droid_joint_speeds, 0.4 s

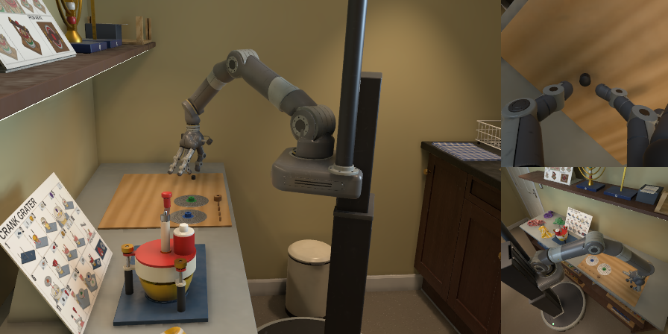R joints 31 58 -3 70 -14 61 -122, 634 -372 59, 0 0 -100, 32 95 0, 33, tips 0 -29 176, 30 124 157, 0 27 178, -30 119 162. Torso joints 790. Base. Camera -135 1535 672, 24 -93 -28, -96 -26 3

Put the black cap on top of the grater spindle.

[0.01, 0.09, 0.01, -0.01, 0.02, -0.11, 0.04, 0.79, 0.000, 0.000, 0.000, 0.000, 0.000, 0.000, 0.000, 0.000, 0.000, 0.000, 0.000, 0.000, 0.000, 0.000, 0.000, 0.000]
